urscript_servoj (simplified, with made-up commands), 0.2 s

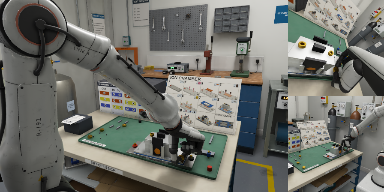R joints 24 -1 132 -10 14 5, 529 -187 26, 1 0 -100, 90 -44 0, 6, tips 21 46 154, 27 83 155, 9 64 89, -15 61 80, -31 60 72. Torso joints 439. Base. Camera -169 -343 491, 88 40 -27, 40 -91 -3
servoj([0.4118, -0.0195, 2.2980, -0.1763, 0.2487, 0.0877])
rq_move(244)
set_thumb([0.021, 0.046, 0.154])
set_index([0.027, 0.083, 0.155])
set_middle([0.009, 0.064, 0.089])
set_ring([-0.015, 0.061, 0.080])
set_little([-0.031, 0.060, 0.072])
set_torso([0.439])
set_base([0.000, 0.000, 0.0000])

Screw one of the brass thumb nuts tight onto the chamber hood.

servoj([0.4134, -0.0235, 2.2971, -0.1841, 0.2554, 0.0935])
set_thumb([0.021, 0.045, 0.154])
set_index([0.027, 0.084, 0.155])
set_base([0.000, 0.000, -0.0004])
